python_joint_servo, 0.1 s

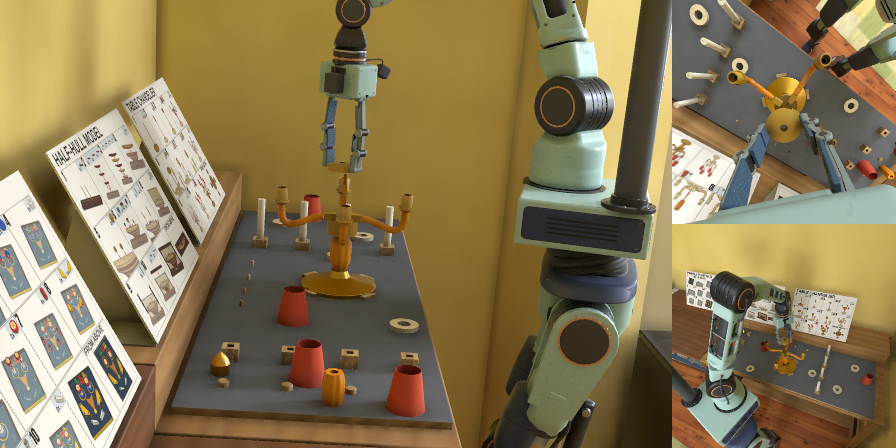R joints 32 19 39 115 -15 51 -50, 448 14 1073, 0 0 -100, -91 42 0, 55. Torso joints 439. Base. Camera 8 1759 1418, 24 -94 -26, -96 -26 6
arm.servo_j([0.554, 0.328, 0.684, 2.006, -0.264, 0.891, -0.869])
arm.gripper.move(0.055)
torso.move(0.439)
base.move(0.000, 0.000, 0.000)

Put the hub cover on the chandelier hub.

arm.servo_j([0.561, 0.322, 0.684, 2.023, -0.258, 0.887, -0.876])
arm.gripper.move(0.045)
